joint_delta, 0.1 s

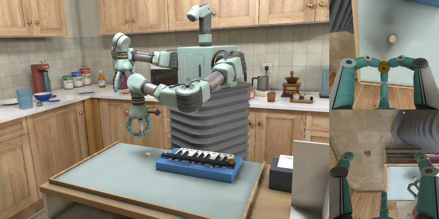R joints 102 56 -79 126 -118 128 117, 374 -254 276, 0 0 -100, 0 100 0, 142, tips 0 -82 147, 71 41 147, -71 41 147. L joints 74 20 -79 104 -146 121 109, 457 43 94, 1 0 -100, 35 94 0, 21, tips 0 18 132, 16 -9 132, -16 -9 132. Torso joints 428. Base. Camera 1024 1130 505, -53 -82 -23, -83 55 -4

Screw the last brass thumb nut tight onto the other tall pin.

R500500500500500500501500 L473601533572485523730485t500497498i495503497m504502497 B500500500
